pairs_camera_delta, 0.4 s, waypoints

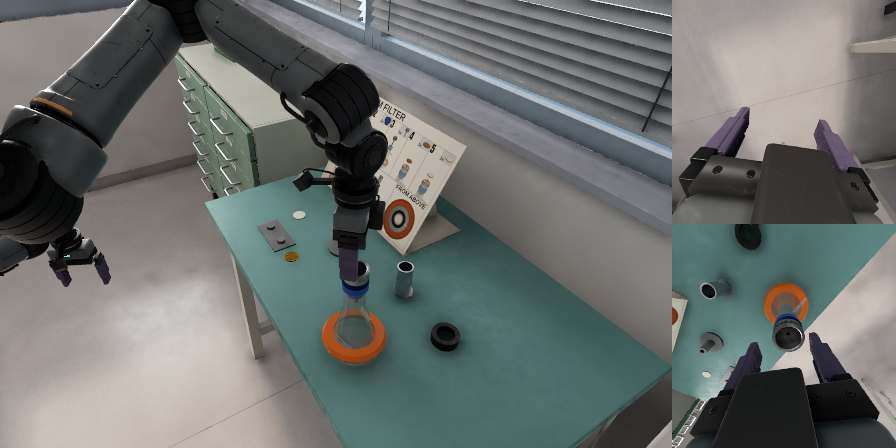R 29 56 737, 0 78 62, -23 61 -76, 69. L -674 149 1175, 1 78 62, 100 -5 5, 94. Base. Camera 1478, -1 -78 -62

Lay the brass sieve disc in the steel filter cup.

R: position x=-40 y=-50 z=+50 rotation rx=+0.1 ry=+3.4 rz=+2.5 | L: position x=-1 y=-1 z=+0 | base forward=+0 left=+0 turn_left=+0.0
